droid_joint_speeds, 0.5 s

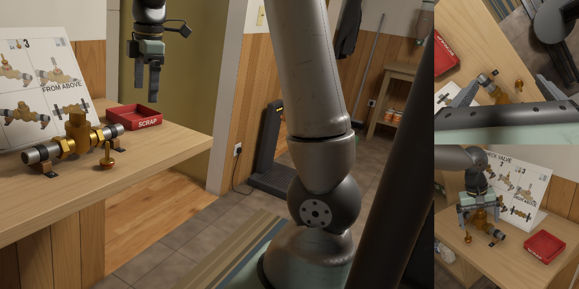R joints -6 17 -21 93 6 71 105, 524 -94 1058, 0 0 -100, -86 51 0, 110. Torso joints 456. Camera -68 549 1297, 47 -80 -38, -83 -54 12

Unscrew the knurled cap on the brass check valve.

[-0.40, 0.43, -0.21, -0.49, 0.23, 0.13, 2.04, 0.00, 0.000]
